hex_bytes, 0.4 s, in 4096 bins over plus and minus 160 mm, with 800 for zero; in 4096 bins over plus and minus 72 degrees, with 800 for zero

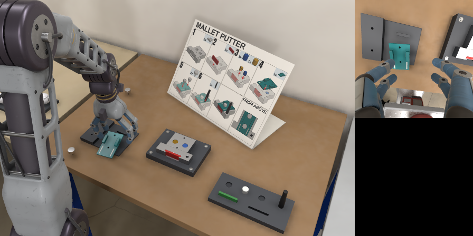R -197 755 773, 6 100 3, 96 -5 -27, 76, tips 18 -46 147, 18 46 147, -18 46 147, -18 -46 146. Base. Camera 842, -1 67 74, 100 1 0

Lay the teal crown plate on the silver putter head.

7516329227EF800877655800800800800800800800800800800800800800800800
